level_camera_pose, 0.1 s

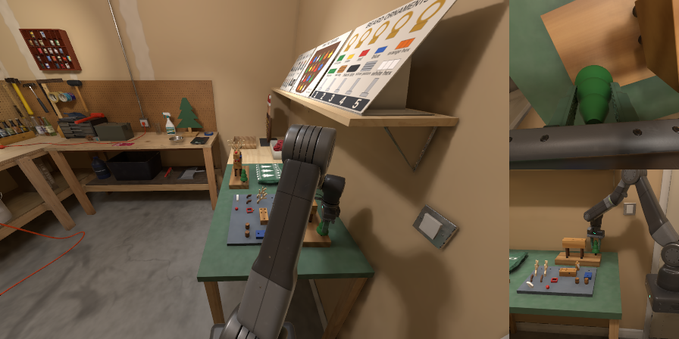R 316 595 565, 0 100 0, 27 0 96, 40. Base. Camera 693, 0 47 88, 100 0 0
R579649391500600500527500596040 B500500500

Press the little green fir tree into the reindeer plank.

R579650391500600500527500596030
